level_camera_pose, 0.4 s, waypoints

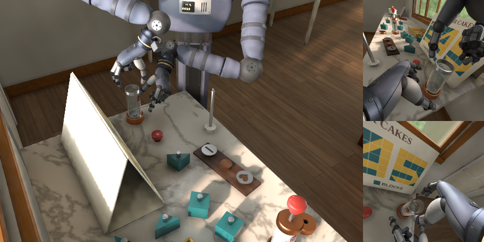R -170 621 928, 0 100 0, -99 0 -17, 64, tips 15 7 124, 24 86 126, 6 87 125, -10 40 66, -22 39 60. L -131 718 949, -65 67 -36, -45 5 89, 71, tips 15 12 123, 15 -106 124, 6 -44 78, -10 -40 66, -21 -39 59. Base. Camera 787, 0 65 76, 100 0 0
R458655482500600500401500483064t500500500i500500500m500500500r500500500l500500500 L467680487435567464455505589071t500500500i500500500m500500500r500500500l500500500 B500500500

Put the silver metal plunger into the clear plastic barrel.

R458655482500600500401500483065r500501499 L470678488435567464455505589061t501487502i500511502m500500498
